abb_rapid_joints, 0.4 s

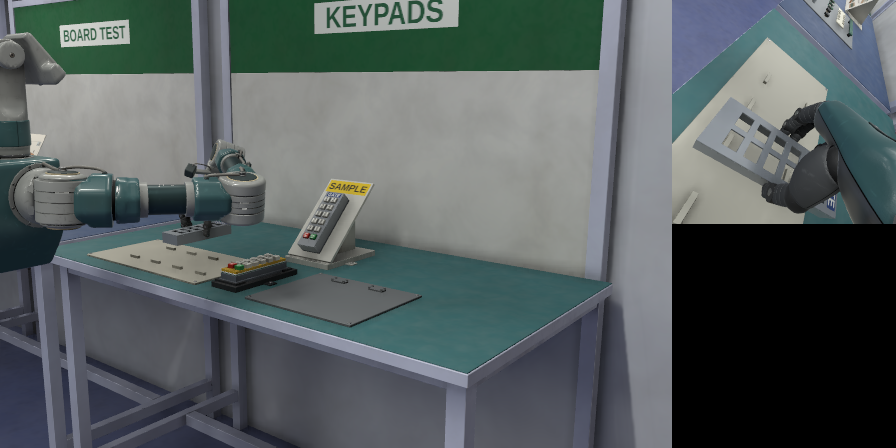R joints 87 37 -79 94 109 -68 -36, 523 3 920, 0 1 -100, 0 100 1, 52, tips 15 13 125, 23 81 125, 6 81 125, -10 42 56, -22 42 51. Torso joints 576. Base. Camera -648 -1428 1300, 76 63 -20, 64 -77 0
MoveAbsJ [86.8,36.8,-78.7,93.8,108.9,-68.4,-35.9], vmax, fine, tool0;
g_MoveTo 52.5;
Set_thumb [14.9,13.3,124.6];
Set_index [22.8,80.7,125.2];
Set_middle [5.8,80.7,125.1];
Set_ring [-10.1,42.2,56.2];
Set_little [-22.0,42.3,51.0];
Set_torso [575.5];
Set_base [0.0,0.0,0.0];

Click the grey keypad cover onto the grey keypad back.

MoveAbsJ [85.0,49.8,-75.8,92.5,115.0,-75.8,-49.4], vmax, fine, tool0;
g_MoveTo 37.6;
Set_thumb [17.6,56.3,111.0];
Set_index [21.4,57.8,120.3];
Set_middle [5.4,58.9,118.4];
Set_ring [-10.2,42.8,55.6];
Set_little [-21.6,42.3,50.8];
